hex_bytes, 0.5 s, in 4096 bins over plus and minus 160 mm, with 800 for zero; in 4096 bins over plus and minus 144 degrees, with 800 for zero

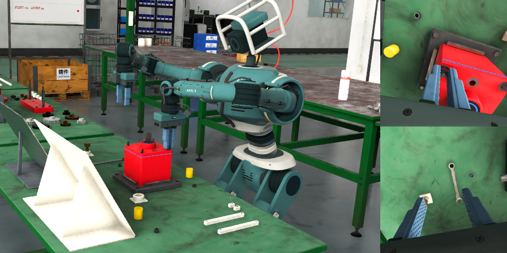R -253 407 2122, 0 100 -1, 56 0 -83, 56. L -50 499 1817, 0 100 1, -79 1 -61, 12. Base. Camera 654, 1 23 97, 100 -6 0

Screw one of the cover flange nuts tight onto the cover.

8008008008008008007E87FF7FF8007FD805B7AFFF800800800
